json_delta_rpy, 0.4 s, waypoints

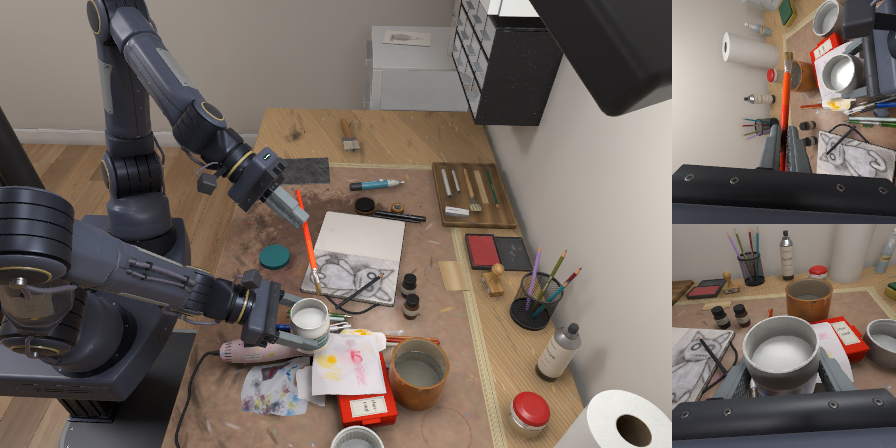R 500 -150 113, 89 3 -45, 3 -100 -1, 68. L 478 -55 293, 75 -35 -57, -56 15 -82, 7. Camera 568 -639 830, -3 73 -68, 100 4 0

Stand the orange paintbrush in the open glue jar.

{"right": {"position": {"x": -0.1, "y": 0.0, "z": 0.4}, "rotation": {"roll": 0.0, "pitch": -0.1, "yaw": 0.0}, "grip": 0.54}, "left": {"position": {"x": 9.9, "y": -8.3, "z": 7.5}, "rotation": {"roll": 11.5, "pitch": -2.7, "yaw": -13.4}, "grip": 0.00}}
